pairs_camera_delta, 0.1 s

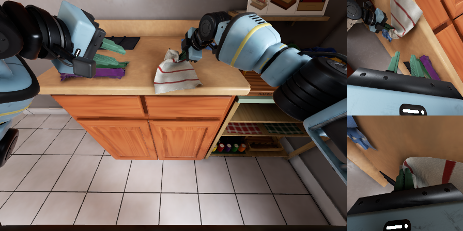R 40 -281 554, -41 -1 91, 5 100 3, 3. L -154 -161 309, 35 -25 90, -71 56 43, 29. Base. Head 0 49. Camera 1157, 0 -66 -75

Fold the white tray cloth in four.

R: position x=+0 y=+0 z=+0 grip=+2 | L: position x=+11 y=+3 z=-3 rotation rx=+8.5 ry=-6.7 rz=+16.6 | head pan=+0.1 tilt=+0.0
